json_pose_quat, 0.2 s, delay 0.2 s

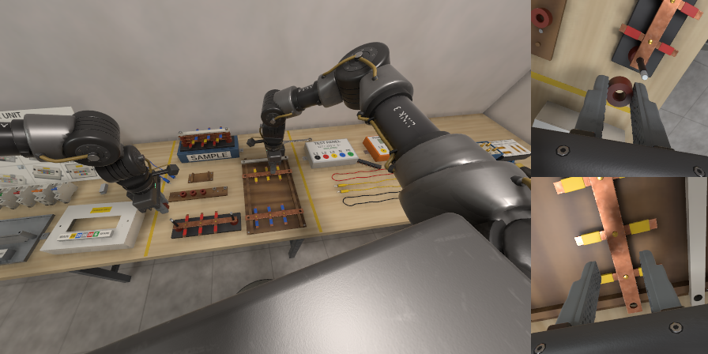R 580 -209 60, 0 0 -100, 98 -19 0, 38. L 479 201 132, 1 0 -100, -100 0 -1, 22. Base. Camera 120 -25 644, 57 -19 -80, -32 -95 0
{"right": {"position": [0.580, -0.209, 0.060], "rotation": [0.001, -0.772, -0.636, 0.000], "gripper": 0.038}, "left": {"position": [0.479, 0.201, 0.132], "rotation": [0.002, -0.706, 0.708, -0.003], "gripper": 0.022}, "base": [0.000, 0.000, 0.000]}

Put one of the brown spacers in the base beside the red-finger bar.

{"right": {"rotation": [-0.001, -0.772, -0.636, 0.000]}, "left": {"position": [0.451, 0.198, 0.134], "rotation": [-0.003, -0.707, 0.707, 0.000], "gripper": 0.000}}
